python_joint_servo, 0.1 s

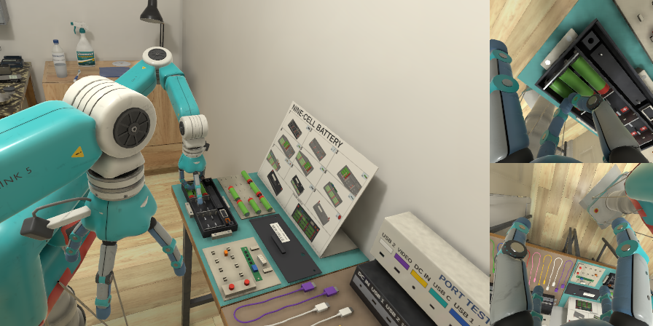R joints 151 75 -105 105 138 -100 -33, 345 -238 330, 0 0 -100, 0 100 0, 126, tips 0 -73 123, 72 0 123, 0 72 123, -72 0 123. L joints 110 94 -109 137 -82 70 87, 329 331 39, 0 0 -100, 89 45 0, 0, tips 0 4 123, 93 0 111, 0 -5 123, -93 0 111. Torso joints 305. Base. Camera 484 -544 699, 1 85 -53, 99 6 11
right.servo_j([2.636, 1.309, -1.824, 1.840, 2.417, -1.737, -0.584])
right.gripper.move(0.126)
right.move_thumb(0.000, -0.073, 0.123)
right.move_index(0.072, 0.000, 0.123)
right.move_middle(0.000, 0.072, 0.123)
right.move_ring(-0.072, 0.000, 0.123)
left.servo_j([1.928, 1.643, -1.896, 2.398, -1.429, 1.221, 1.512])
left.gripper.move(0.000)
left.move_thumb(0.000, 0.004, 0.123)
left.move_index(0.093, 0.000, 0.111)
left.move_middle(0.000, -0.005, 0.123)
left.move_ring(-0.093, 0.000, 0.111)
torso.move(0.305)
base.move(0.000, 0.000, 0.000)

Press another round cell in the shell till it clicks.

right.servo_j([2.633, 1.304, -1.825, 1.836, 2.416, -1.736, -0.585])
left.servo_j([1.883, 1.623, -1.910, 2.413, -1.483, 1.181, 1.545])
left.move_thumb(0.000, -0.005, 0.118)
left.move_index(0.092, 0.000, 0.112)
left.move_middle(0.000, 0.009, 0.114)
left.move_ring(-0.092, 0.000, 0.112)
